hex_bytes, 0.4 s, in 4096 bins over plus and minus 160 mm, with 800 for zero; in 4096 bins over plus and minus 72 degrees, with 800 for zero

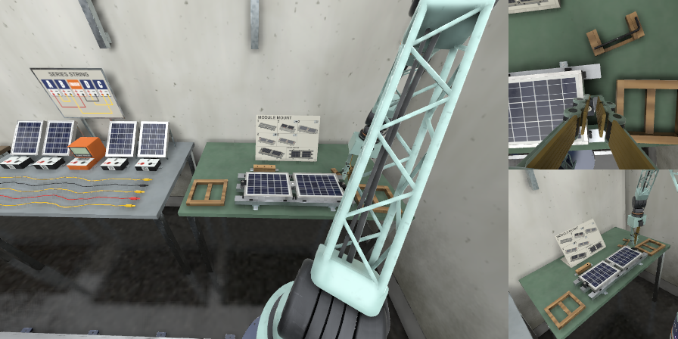R 499 666 741, -5 100 7, 97 6 -25, 15. Base. Camera 1605, 0 64 76, 100 0 0

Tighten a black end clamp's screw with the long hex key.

B7A98A8E28E98C7ACEE98800800800
